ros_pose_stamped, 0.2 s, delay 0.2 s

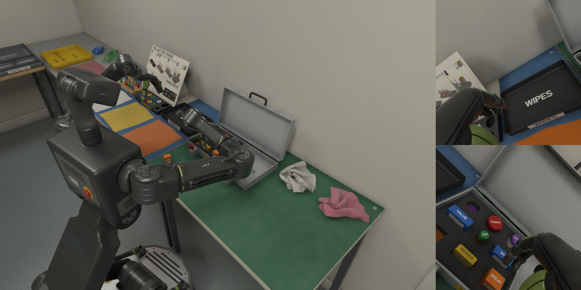R 506 -69 115, 1 -1 -100, 100 -5 1, 54, tips 15 12 124, 24 81 125, 6 81 125, -10 40 66, -21 39 59. L 514 301 246, 0 0 -100, -100 0 0, 96, tips 15 12 123, 21 -106 124, 4 -106 125, -13 -107 122, -28 -104 102. Base. Camera -298 -767 937, 61 49 -62, 61 -79 -2
right_pose: {position: {x: 0.5063, y: -0.0691, z: 0.1149}, orientation: {x: 0.726, y: 0.688, z: -0.002, w: 0.006}}
right_gripper: {position: 0.0537}
right_thumb: {thumb_x: 0.0147, thumb_y: 0.0124, thumb_z: 0.1242}
right_index: {index_x: 0.0237, index_y: 0.0811, index_z: 0.1254}
right_middle: {middle_x: 0.0062, middle_y: 0.0812, middle_z: 0.1249}
right_ring: {ring_x: -0.0098, ring_y: 0.0403, ring_z: 0.0663}
right_little: {little_x: -0.0210, little_y: 0.0391, little_z: 0.0594}
left_pose: {position: {x: 0.5141, y: 0.3011, z: 0.2461}, orientation: {x: 0.707, y: -0.707, z: 0.000, w: 0.001}}
left_gripper: {position: 0.0960}
left_thumb: {thumb_x: 0.0150, thumb_y: 0.0120, thumb_z: 0.1231}
left_index: {index_x: 0.0211, index_y: -0.1056, index_z: 0.1242}
left_middle: {middle_x: 0.0040, middle_y: -0.1062, middle_z: 0.1253}
left_ring: {ring_x: -0.0126, ring_y: -0.1069, ring_z: 0.1215}
left_little: {little_x: -0.0282, little_y: -0.1044, little_z: 0.1022}
base: {forward: 0.0000, left: 0.0000, turn_left: 0.000}

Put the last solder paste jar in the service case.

right_pose: {position: {x: 0.4207, y: -0.0244, z: 0.1157}, orientation: {x: 0.686, y: 0.728, z: -0.003, w: 0.005}}
right_gripper: {position: 0.0540}
right_thumb: {thumb_x: 0.0149, thumb_y: 0.0120, thumb_z: 0.1239}
right_index: {index_x: 0.0237, index_y: 0.0813, index_z: 0.1254}
right_middle: {middle_x: 0.0061, middle_y: 0.0809, middle_z: 0.1249}
right_ring: {ring_x: -0.0099, ring_y: 0.0400, ring_z: 0.0659}
right_little: {little_x: -0.0216, little_y: 0.0392, little_z: 0.0595}
left_pose: {position: {x: 0.5141, y: 0.3014, z: 0.2460}, orientation: {x: 0.707, y: -0.707, z: -0.001, w: 0.000}}
base: {forward: -0.0002, left: -0.0001, turn_left: 0.000}
